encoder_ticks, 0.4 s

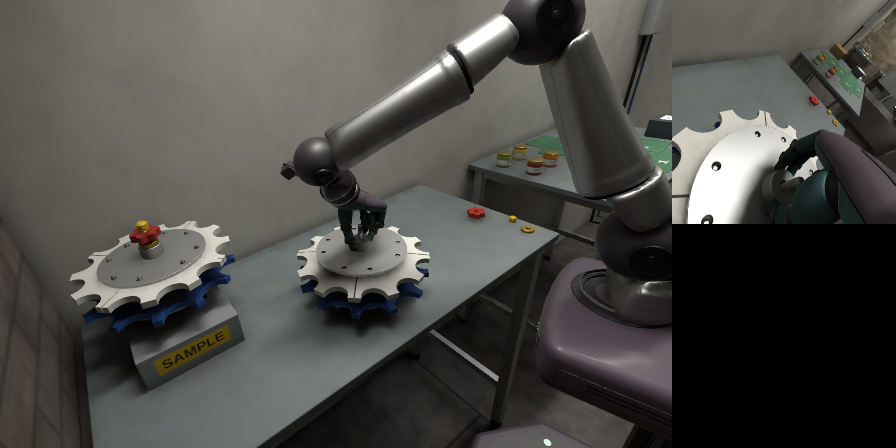R joints -10 32 24 89 -42 88 135, 500 110 987, -2 0 -100, -1 -100 0, 32, tips 15 24 124, 24 69 125, 7 71 125, -10 43 56, -22 42 51. Torso joints 645. Base. Camera 128 619 1374, 57 -67 -48, -79 -61 -8
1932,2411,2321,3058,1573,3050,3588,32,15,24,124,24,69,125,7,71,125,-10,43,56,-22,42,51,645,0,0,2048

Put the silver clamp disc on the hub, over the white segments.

1930,2418,2319,3064,1571,3040,3595,17,18,48,116,22,58,123,6,58,121,-11,43,56,-21,41,51,646,0,0,2048
